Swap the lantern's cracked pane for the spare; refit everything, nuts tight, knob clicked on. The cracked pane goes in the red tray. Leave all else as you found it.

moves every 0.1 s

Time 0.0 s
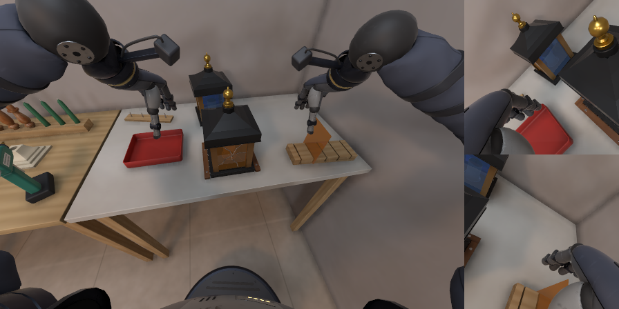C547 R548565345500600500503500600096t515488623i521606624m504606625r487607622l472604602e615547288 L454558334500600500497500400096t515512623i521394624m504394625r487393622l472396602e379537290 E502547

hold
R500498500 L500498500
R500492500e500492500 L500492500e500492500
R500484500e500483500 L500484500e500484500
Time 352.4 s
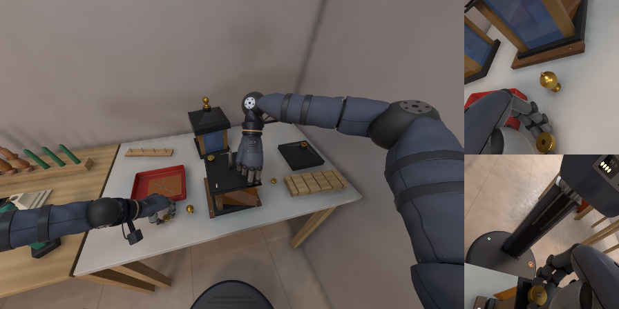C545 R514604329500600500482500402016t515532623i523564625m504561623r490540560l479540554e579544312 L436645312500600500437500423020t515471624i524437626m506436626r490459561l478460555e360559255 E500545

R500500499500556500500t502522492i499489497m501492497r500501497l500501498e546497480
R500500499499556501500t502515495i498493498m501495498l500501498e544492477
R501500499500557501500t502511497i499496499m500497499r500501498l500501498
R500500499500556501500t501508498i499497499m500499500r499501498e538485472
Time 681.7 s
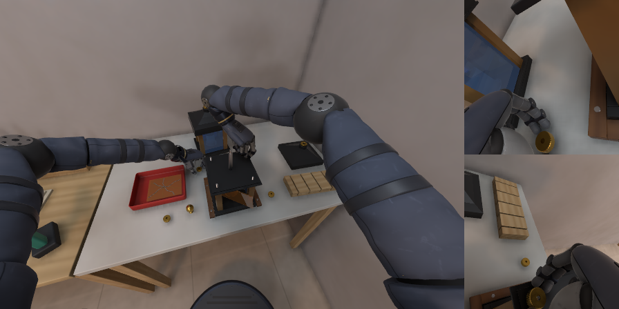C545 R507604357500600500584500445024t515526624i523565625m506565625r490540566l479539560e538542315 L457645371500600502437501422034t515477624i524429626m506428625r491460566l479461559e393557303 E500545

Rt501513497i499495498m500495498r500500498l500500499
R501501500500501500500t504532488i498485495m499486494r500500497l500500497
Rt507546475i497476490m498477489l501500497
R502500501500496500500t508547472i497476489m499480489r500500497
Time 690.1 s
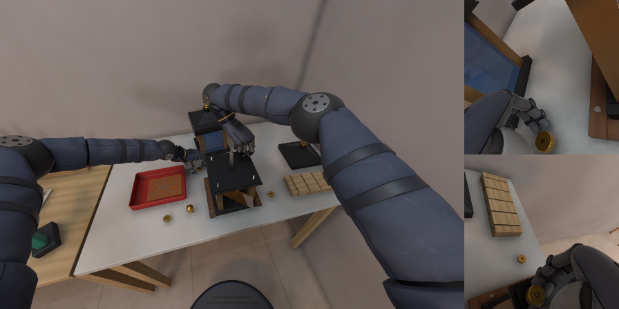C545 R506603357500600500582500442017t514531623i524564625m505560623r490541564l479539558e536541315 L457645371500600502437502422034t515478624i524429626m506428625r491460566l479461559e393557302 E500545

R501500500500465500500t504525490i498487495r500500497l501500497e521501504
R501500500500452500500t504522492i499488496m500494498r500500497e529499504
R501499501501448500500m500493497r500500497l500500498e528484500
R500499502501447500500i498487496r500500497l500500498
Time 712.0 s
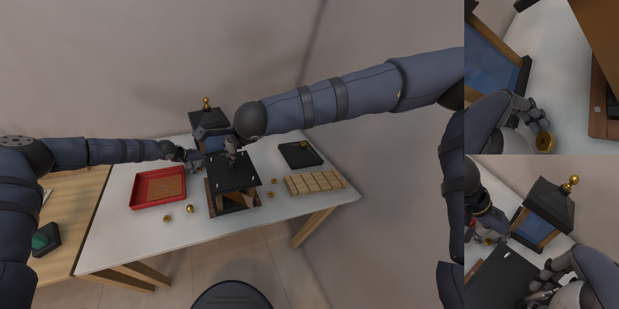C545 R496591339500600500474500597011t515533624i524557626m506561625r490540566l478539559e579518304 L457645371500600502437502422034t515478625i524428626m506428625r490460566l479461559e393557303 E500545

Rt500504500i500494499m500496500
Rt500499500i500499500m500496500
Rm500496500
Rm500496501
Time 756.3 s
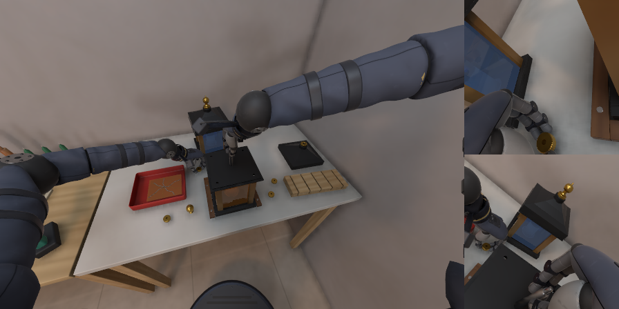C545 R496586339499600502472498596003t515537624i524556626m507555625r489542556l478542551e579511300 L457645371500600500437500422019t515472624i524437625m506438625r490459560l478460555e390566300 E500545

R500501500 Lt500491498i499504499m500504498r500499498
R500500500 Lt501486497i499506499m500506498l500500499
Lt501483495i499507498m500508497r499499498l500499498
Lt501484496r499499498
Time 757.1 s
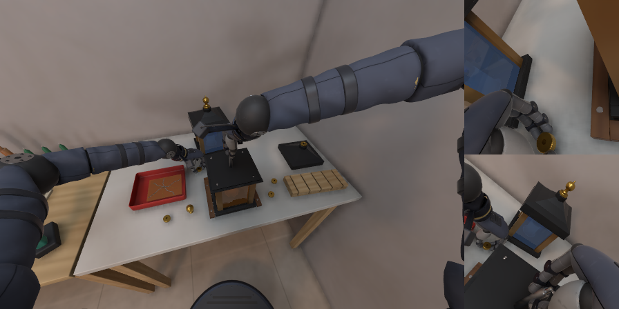C545 R496588339499600502472498596003t515537625i524556626m506554625r490543556l478542551e578512301 L457645371500600500437500422019t515471624i524438626m506438625r490457556l478458551e390566300 E500545

R500511499t501508497i499495498m500496498
R500506500t500503499i500498499m500499499 Lt500495499m500503499r500501502l501501502
Rt500499500i500501500m500501500 Lt500496499i500501499m500502499r500501502
R500500500t500498500i500503500m500503500 Lt500497499r500501503l500501502
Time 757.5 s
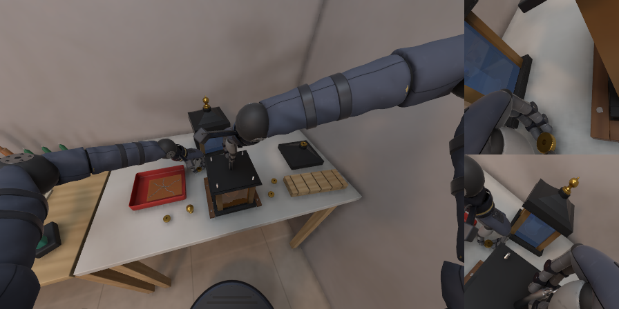C545 R496591339499600502472498596005t515536625i524556626m506555625r490543556l478542551e578514302 L457645371500600500437500422019t515472624i524437626m506437625r490458559l479459553e390566300 E500545

Rt500497500i500504500m500504500e498497499 Lm500502500r500501503l500501502
Rt500496500i500505500m500505500 Lt500495499l500501502
Rt500491500i500510500m500511500r500498503l500499504 Lt500491498i499504499m500505498l501500501
Rt500493500r500499503l500499503 Lt501486496i499507498m500507497r500499498l501499499
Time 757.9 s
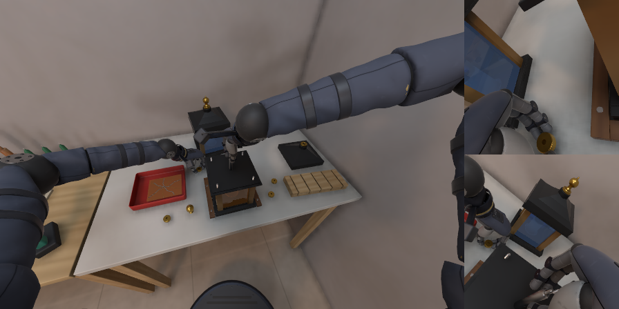C545 R496591339499600502473498596016t515531625i524562626m506561625r490542557l478541552e578513302 L457645371500600500437500422019t515472624i524437625m506437625r490459561l478460556e390566300 E500545

Rr500498506l501498506 Ll501499498
Rl501499503 Lt501487497i499506499r500499497
Ri499500500r500500502l500500503 Lt500488498r500499497l500499498
Rr500500502l500500502 Lt500489498i499505499m500506498l500499498
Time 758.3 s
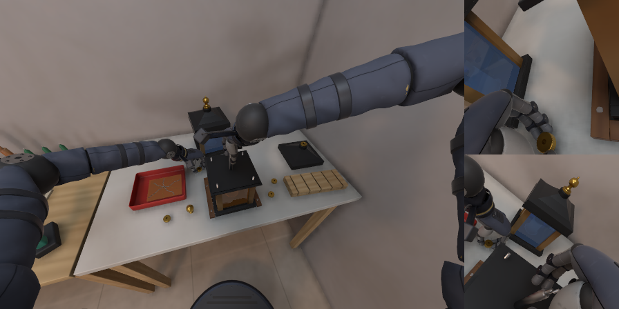C545 R496591339499600502473498596027t515526625i524568626m506568625r490541562l478540557e578513302 L457645371500600500437500422018t515471624i524438625m506438625r490458559l479459554e390566300 E500545

Rr500500502 Lt500491498i499504499m500505498r500499498
Lt500493498i499503499m500504499
Rr500500502l501500501 Lt500495499i499502499m500503499
Lt500496499r500501502l500501501
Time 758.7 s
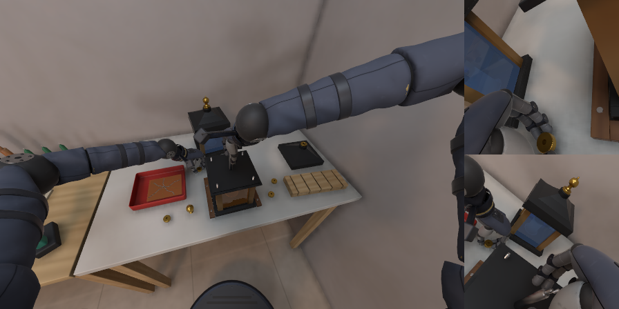C545 R496591339499600502473498596027t515526625i523567626m506568625r490541565l478539559e578513302 L457645371500600500437500422019t515472625i524437625m506437625r490457557l478459552e390566300 E500545

Rl501500501 Lt500497499i499501500m500502499r500501503l500501502
R500498500 Li500501500r500501504l501501503
R500490500 Lt500497499m500501499r500501503l501501503
R500481500 Lt500498500r500501503l501501503
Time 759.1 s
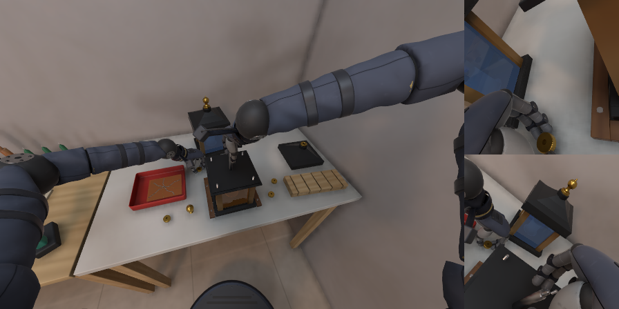C545 R496589339499600502473497596027t515526625i523567626m506568625r490541565l479539559e578512301 L457645371500600500437500422020t515472624i524437626m506437625r490459561l479460555e390566300 E500545

R500477499
R500478499 Lt500494499i499502499m500503499
R500486500 Lr500500499l500499499
Lt500496499
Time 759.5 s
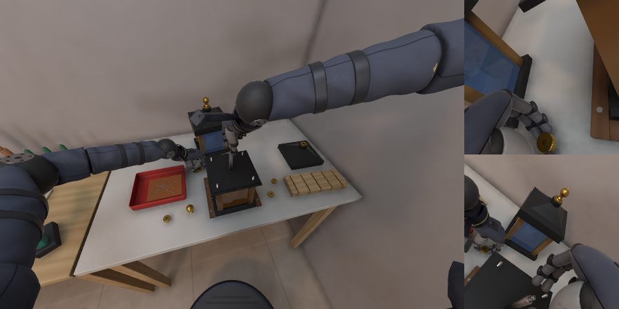C545 R496581339499600502473498596027t515526625i523567626m506568625r490541565l479539559e579509299 L457645371500600500437500422020t515472625i524437625m506437625r490459562l479460556e390566300 E500545

Lm500502500
Lt501495499
R500500500 Lt501493498i500503499m500503499r500499499
Lt501494499r500499498l500500499
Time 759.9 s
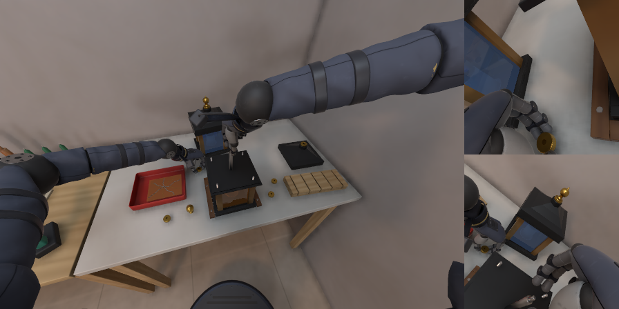C545 R496581339499600502473498596027t515526625i523567626m506568625r490541565l479539559e579509299 L457645371500600500437500422019t515471624i524437625m506437625r490459561l479460555e390566300 E500545

R500492500 L500495500i500502500
R500478500e501489491 L500485500t500494499i499503500m500504499
R505476499500499500500t500495500i500505500m500505500 L500475500l500500499
R512488498500498500500 L501467499t500495499i499503499m500503499e494482497
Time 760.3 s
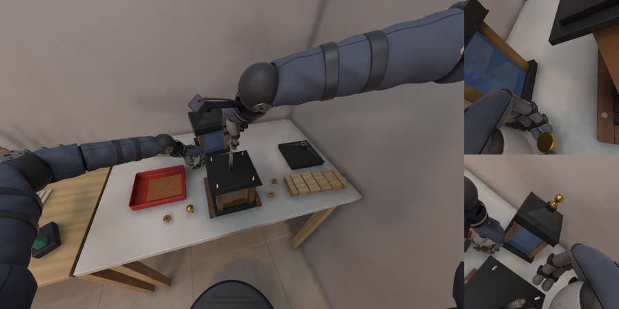C545 R497574339499600502472498596031t515524625i523570626m506570625r490541565l479539559e581506296 L457638371500600500437500422019t515472625i524437626m506438625r490458560l478460554e389564299 E500545

R523508498500497499500 L501459500t500496499i500502499m500502499e494479497
R534527499500496499500 L501452501t500497499r500500501l501500501e494476497
R539538498499495500500 L501450500499498500500i500501500r500501502l501500502
R540540498499495500500 L502451498499496500500m500501499
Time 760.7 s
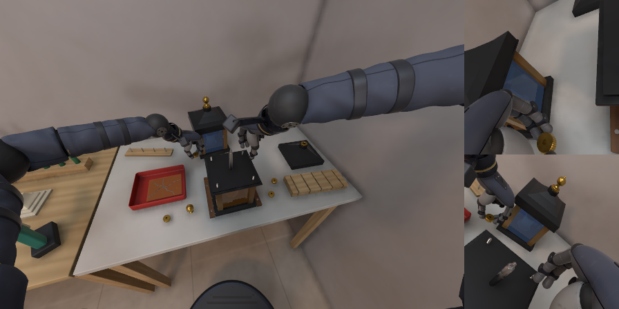C545 R511585338499600501466498594037t514521625i523572626m506573625r490541565l479539559e593512293 L457617371500600500438500421020t515472624i524437626m506437625r490459561l479460555e386554297 E500545

R540539497500494500500e536526491 L503457497500491500500r500501502l500501502
R539540497500494500500e535526488 L504467495500485500500t500497500
R537540497499495500500e531530488 L505476494499479500500t500496499i499502499m500503499
R535542498499496500500e531539488 L507482493499475500500t500494499i499503499r500499500l500500499
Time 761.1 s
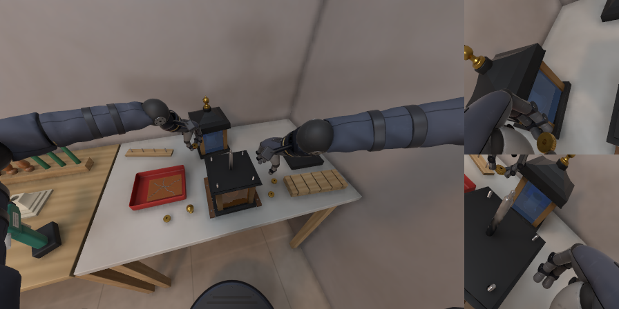C545 R527603337500600501458499591037t514521625i523572626m506573625r490541565l479539559e608524289 L459605369500600500460500409020t515472625i524437626m506437625r490460563l479461557e386546297 E500545

R530544499500496500500e526541490 L508485493500472500500t500495499r500499499
R524546499500497500500e521543492 L508488492500471500500l500499499
R517548500500498499500e512539498 L509490491500469500500r499500499
R510551500e505535503 L509491491500468500500l500499499
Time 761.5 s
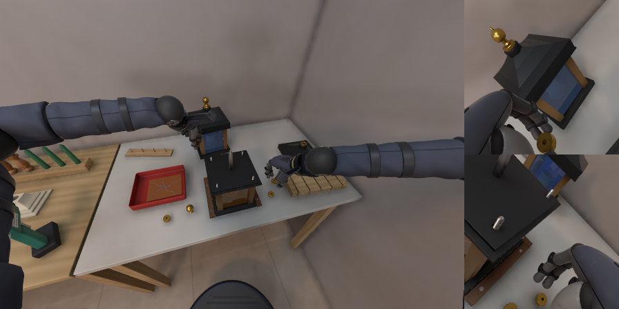C545 R536623337500600500454500589037t514521625i523572626m506573625r490541565l479539559e616542286 L463599365500600500502500400020t515472625i524437626m506437625r490459561l478460555e391541300 E500545

R505549500e499528507 L509493491500467500500r500500499
R502542500 L509495491499466501500
R501528500 L510495491499465501500t500496499i500502500
R500512500 L510496490500464500500m500502500l501501501
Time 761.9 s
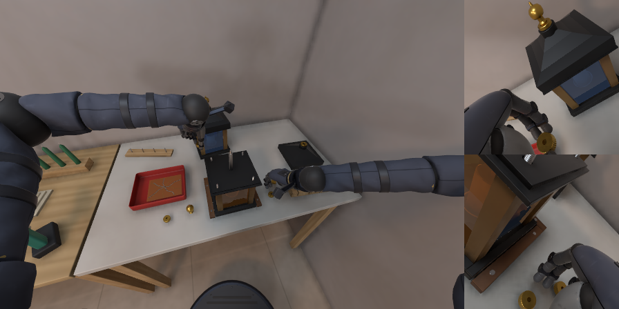C545 R538639337500600500455500589037t514521625i523572626m506573625r490541565l479539559e615553288 L466597362500600500550500414020t515472625i524437626m506437625r490459561l478459555e403538307 E500545

L510496489500464500500r500500501e537496515
L510497489499464500500t500497499e538490512
L510498489499463500500i499501499m500502499r500500501l500500501e542482509
R500500500 L510498490499463500500r500500501e542477505
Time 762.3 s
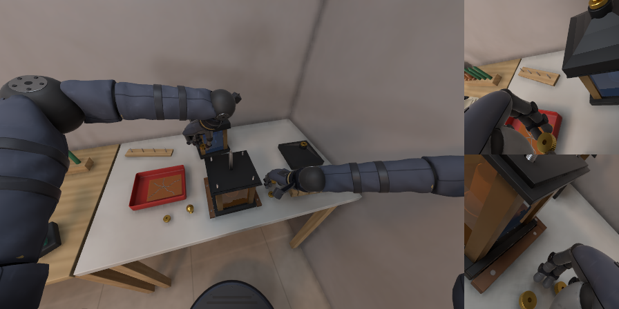C545 R538638337500600501455500589037t514521625i523572626m506573625r490541565l479539559e616553289 L470596357500600500588500452020t515472624i524437626m506437625r490459562l479460556e419534312 E500545

L510498490499463500500r500500501l500500501e539483503
R500500499 L510498490500463500500t500495499i500502499m500502499e535489502
L510498489500463500500t500490498i500505499m500504498r500500499l500500499e533489500
L510497490500463500500t500486496i499507498m500506497r500500497l500499498e531490499
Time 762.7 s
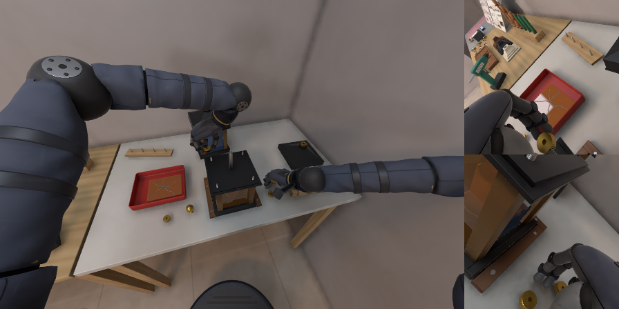C545 R537639337500600501455500589037t514521625i523572626m506573625r490541565l479539559e616553289 L475595353500600501600500504019t515471624i524437625m506437625r490459562l478460556e434527312 E500545

L509498491499466500500t501485496i499507498m499507497l501499498e527493498
L507498493499472500500t501487497r500500497l501499498e518498499
L505499495500482500500t501488497i499506499m500506498r500499497l500499498e509501500
L501500497500492500500t501489497l500500498
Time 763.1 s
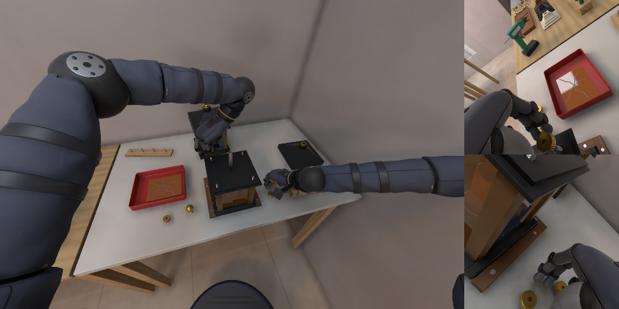C545 R537639337500600501455500589037t514521625i523572626m506573625r490541565l479539559e615553288 L477595350500600500592500539018t515471624i524438626m506438625r490458558l479459553e442526312 E500545

Lt501491498i499504499m500505499r499499498l500500498
Lt500493499m500504499l500499498
Lt500495499i499503499m500503499l500499500
Lt500496499i499502499r500500501l500500501
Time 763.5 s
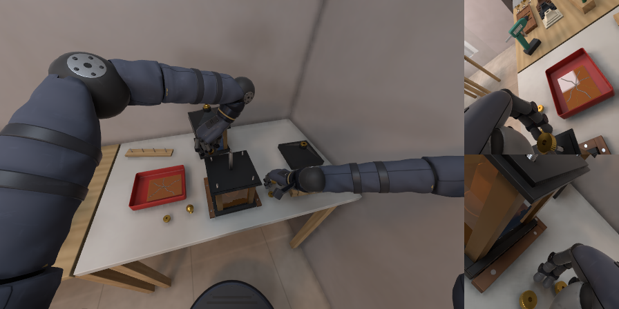C545 R537639337500600501455500589037t514521625i523572626m506573625r490541565l479539559e615553289 L477595350500600500592500539019t515472625i524438626m506438625r490458557l478458552e442526312 E500545

Lt500496499i500501500m500502499r500501503l501501502
L500506499t500497499m500501499r500501504l501502503
L501511499500500499500l501501503
L500513499m500501500r500500503l500501503
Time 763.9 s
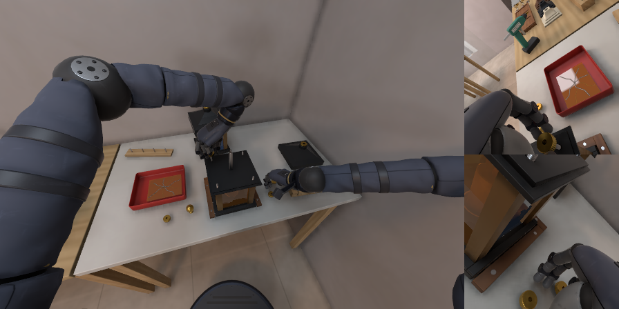C545 R537639337500600501455500589037t514521625i523572626m506573625r490541565l479539559e616553289 L478597350500600500592500539020t515472624i524437626m506437625r490459561l479460555e442527313 E500545

L500510500
L500508500t501496499
L500506500m500502499
Lt501497500
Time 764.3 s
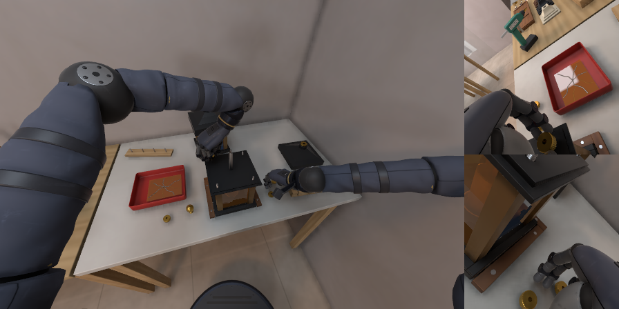C545 R537639337500600501455500589037t514521625i523572626m506573625r490541565l479539559e616553289 L478601350501600500592499539020t515472624i524437626m506437625r490459562l478460557e442529314 E500545

Lt500498500r500501501
Lt500497499
Lt500497499
L500500500
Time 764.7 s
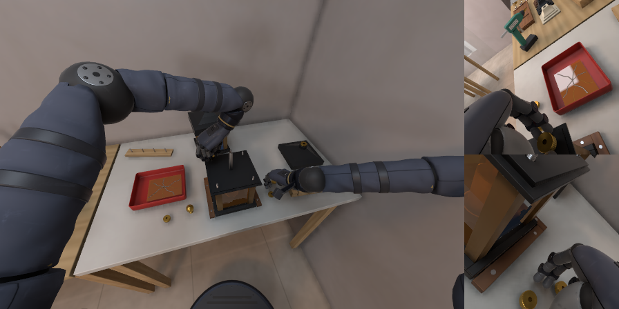C545 R537639337500600501455500589037t514521625i523572626m506573625r490541565l479539559e616553289 L477601350501600500592500539020t515472624i524437626m506437625r490460563l478460557e442529314 E500545

L500503500t500496499
L501506500t500494499i499503499m500503499r500499499
L501505500r500499498l501500499
L500502500t500494499r500499497l501499498
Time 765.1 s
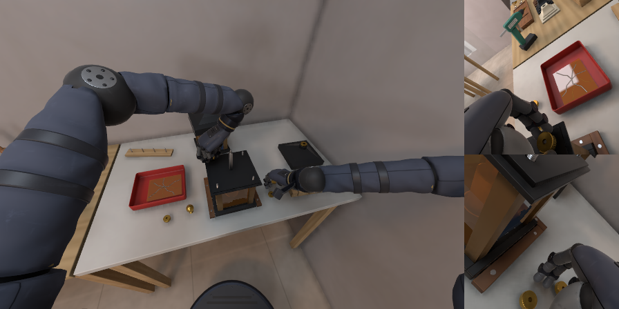C545 R538639337500600501455500589037t514521625i523572626m506573625r490541565l479539559e616553289 L478603350500600500592500539019t515471624i524437626m506437625r490459562l479460556e443530314 E500545

Lt500495499
Lt500496499
L500500500500504500500t500497499i500502499m500502499
L500500500500522500500r500500501l500501501
L500500500500541500500e490483494
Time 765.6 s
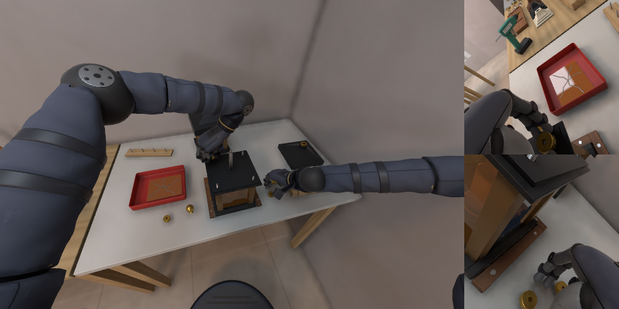C545 R537639337500600501455500589037t514521625i523572626m506573625r490541565l479539559e616553288 L478603350500600500596500527020t515472624i524437625m506437625r490459561l479460555e442529313 E500545

L500500500500551500500t500493499i499504499m500504499
L500500500500552500500t501489498i499506499m500506498r500500499l500499499
L500500500500552500500t501483496i498509498m500508497r500499497l500499498e467491494
L500500500501553500500t501486496i499508498
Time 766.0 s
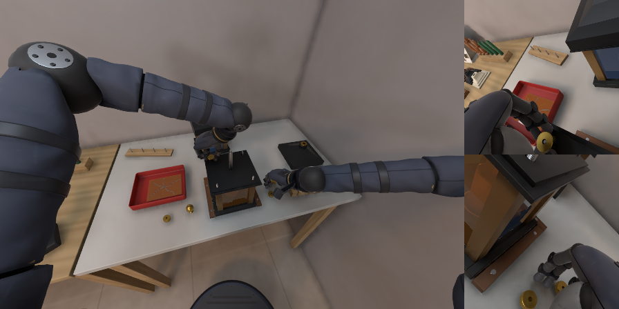C545 R537638337500600501455500589037t514521625i523572626m506573625r490541565l479539559e615553289 L477603350500600500592500462018t516471624i524437626m506437625r490459561l478460555e432523311 E500545

L500500500501553499500t500490497i499505498m500506498r500499497l501499498
L500500500500552500500t500493498i499504499m500504499r500499497l500499498
L501500500500552500500t500494499i499503499m500503499r500500498e455500486
L501500500500552500500t500496499i499502499r500500501
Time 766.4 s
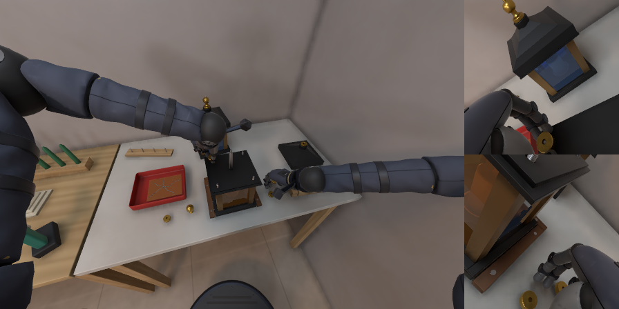C545 R538638337500600501455500589037t514521625i523572626m506573625r490541565l479539559e616553289 L478603350500600500530500405019t515471624i524437626m506437625r490457557l478459552e414522306 E500545

L500500500500553499500t500496499m500502499r500501502l501501502e455507482
L500500499500552499500t500497499r500501503l501501503
L500500499501545499500i500502500r500501503
L501500499500538500500t500494499i500504500m500504499e482504490
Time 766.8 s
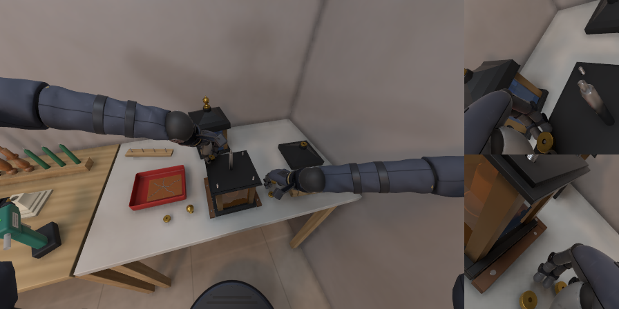C545 R538639337500600501455500589037t514521625i523572626m506573625r490541565l479539559e616553289 L478603350500600500465500406020t516471624i524437625m506437625r490459559l479460554e397525299 E500545

L501500499500535500500t500490498i500506499m500506498r500500499l500500499
L501500500500533499500t500491498r500499497l500499498e488514497
L501500500500532499500t500495499i499503499m500503499e485531501
L500499500500532500500t500496499i499501499r500500499e484544503
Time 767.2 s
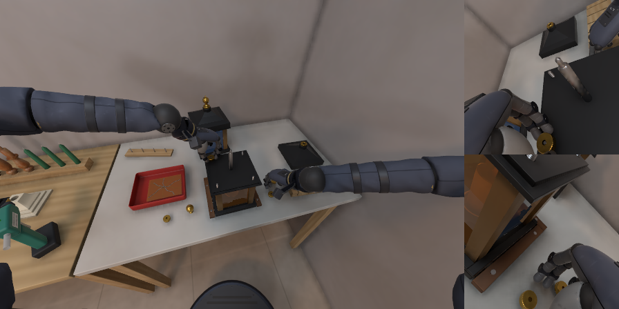C545 R537638337500600501455500589037t514521625i523572626m506573625r490541565l479539559e616553289 L478603350500600500421500439019t515472625i524438626m506438625r490458558l478459553e392531298 E500545

L500500500501535500500r500500501l500501501e491553507
L501500500501540500500t500496499m500502499r500501502e499554509
L500500500500543500500t500496499i500501500r500501502l501501502e511545513
L500500500500547500500m500501499r500501502l501501502
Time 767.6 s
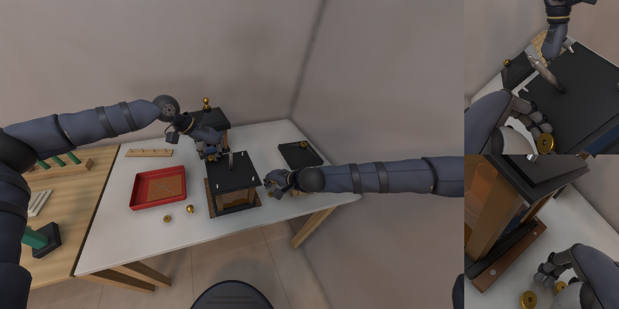C545 R538639337500600501455500589037t514521625i523572626m506573625r490541565l479539559e616553289 L478604350500600500400500491020t515472625i524437625m506438625r490459560l478460554e392553302 E500545

L500500500500551500500t500495499i500502500m500502499
L500500500501553500500t499495499i500503499m500503499
L501500499501554500500t499494499r499499499l500499499e546500523
L501500499501554501500e550491521
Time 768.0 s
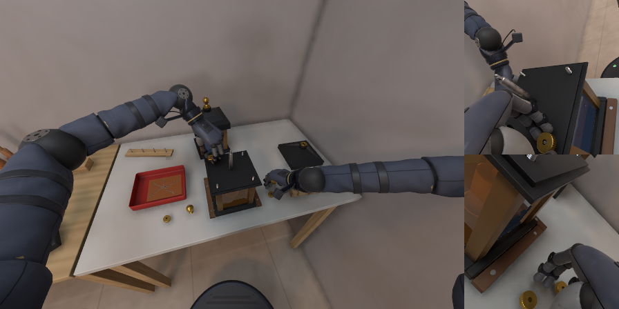C545 R537638337500600501455500589037t514521625i523572626m506573625r490541565l479539559e616553288 L478603350501600500421501562019t515472625i524438625m506438625r490459561l479460555e407557310 E500545

L500499500501553501500t499495499
L500499500501553501500e551492514
Re500500501 L500500500501553501500t499496499i499501500m500502500e548485510
L500500500501554502500m500501500r500500501l500501501e544476506
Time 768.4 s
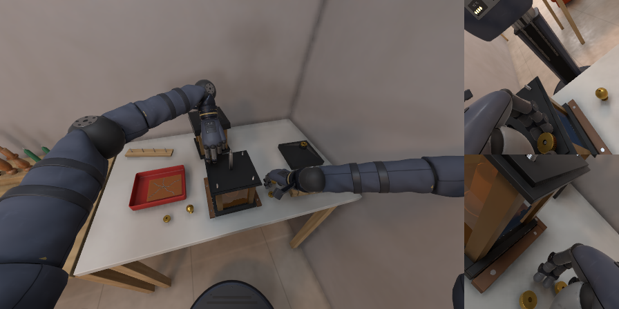C545 R538639337500600501455500589037t514521625i523572626m506573625r490541565l479539559e616553288 L478603350502600499487501599020t516472625i524437625m506438625r490459560l479459554e427553316 E500545

L500500500501549502500t499498500i500501500e535474502
L500500500501530502500t500499500i500501500r500500501l501500500
Lt500501500i501500500m500499500r500500499l500499499
Lt500502500i500498500m500497500
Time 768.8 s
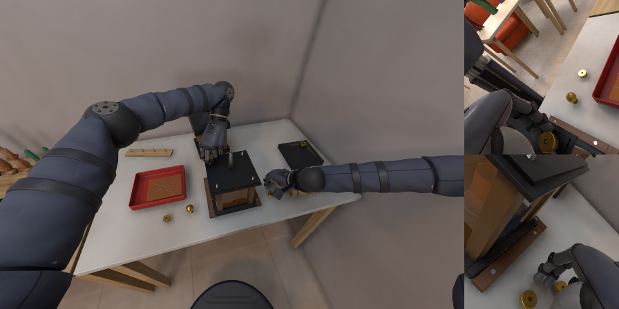C545 R537639337500600501455500589037t514521625i523572626m506573625r490541565l479539559e615553289 L478603350501600499533501594021t516474625i524437626m506438625r490459561l479460555e436547317 E500545

Lt500503500i500497500m500495500
Lt500504500i500495500m500494500
Lt500502500i500495500m500495500r500500502l501501502
Li499497500r500500503l501502503
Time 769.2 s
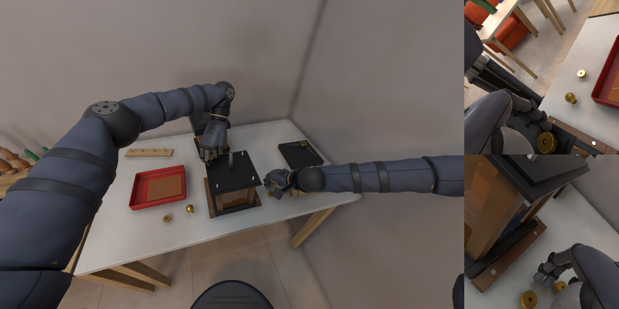C545 R537639337500600501455500589037t514521625i523572626m506573625r490541565l479539559e615553289 L478603350500600500533500594030t516477625i525432626m506432625r490459560l478460555e437547317 E500545

Lr500499503l501501504
Lr500500502l501501502
L500500500500495500500t499499499r500500502l500500502e500496500
L500500500500477500500
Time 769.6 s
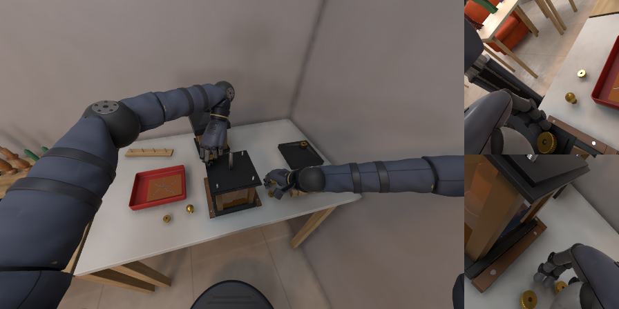C545 R537639337500600501455500589037t514521625i523572626m506573625r490541565l479539559e615553289 L478603350500600500530500595031t516477625i524431626m506430625r490459564l479461558e437546317 E500545

L500500501501458500500
L499500501500448500500r500501501e464504496
L498500500500447499500
L498500499500447499500r500501501e449499488
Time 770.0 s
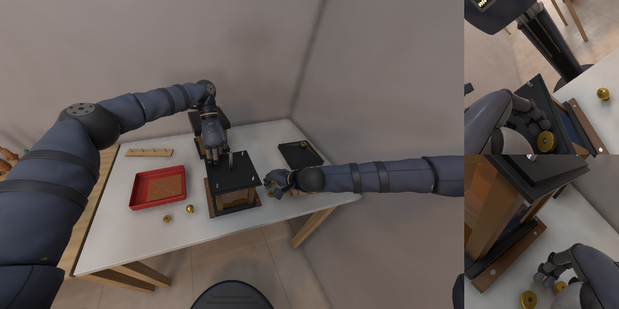C545 R538639337500600501455500589037t514521625i523572626m506573625r490541565l479539559e616553288 L478604350500600500464499593031t515476624i524431626m506430625r490459565l478461559e423547315 E500545

L500499499500446499500
L500499500500446499500e450491480
L500499500500447499500
L499499499500447499500e459483476
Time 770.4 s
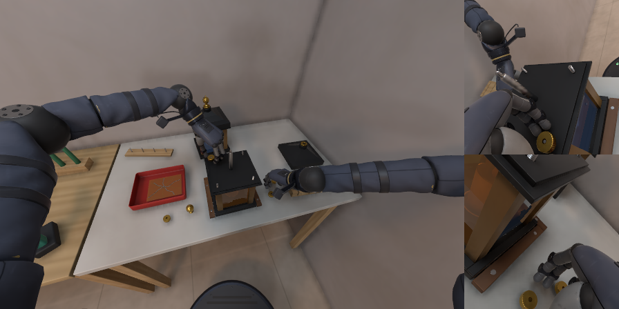C545 R537638337500600501455500589037t514521625i523572626m506573625r490541565l479539559e616553289 L478603350499600500409499541031t515476624i524431626m506430625r490460566l478461559e403544308 E500545

L500499499500448499500
L500499499500452499500e478472479
L501500499501457499500
L501500500501463499500e502459487
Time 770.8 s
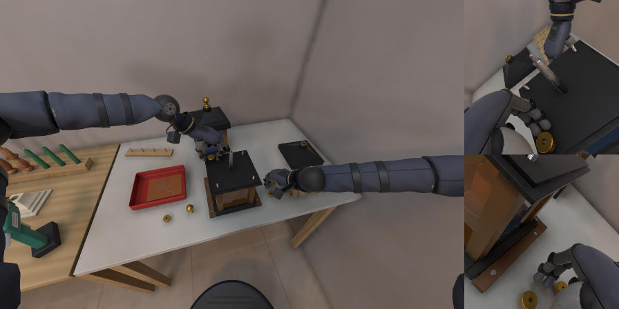C545 R538638337500600501455500589037t514521625i523572626m506573625r490541565l479539559e616553289 L478603350500600500404500472031t515476624i524431626m506430625r490460566l478461559e394532299 E500545

L501499500500472499500
L500499500500478500500e520460494
L500500499500479500500
L500500499500479500500
